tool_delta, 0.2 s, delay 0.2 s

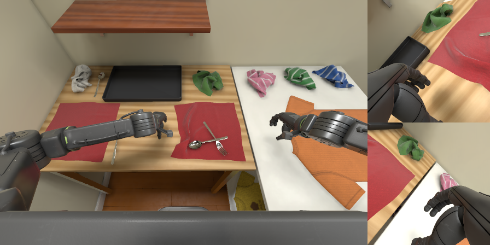R 340 501 286, 0 100 0, 0 0 100, 45, tips 13 10 105, 20 68 105, 5 68 105, -8 34 55, -18 33 50. L -92 573 340, 0 100 0, -17 0 -99, 72, tips 13 3 105, 17 -80 106, 3 -83 106, -10 -82 102, -24 -82 89. Base. Head 0 57. Camera 1503, 0 84 54, 100 0 0

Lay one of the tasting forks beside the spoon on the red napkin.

R499500501500500500499t500500500m500500500r500500500l500500500 L567482538501500481509t500507499i501491498m500493500r500492500l500494496 B500500500
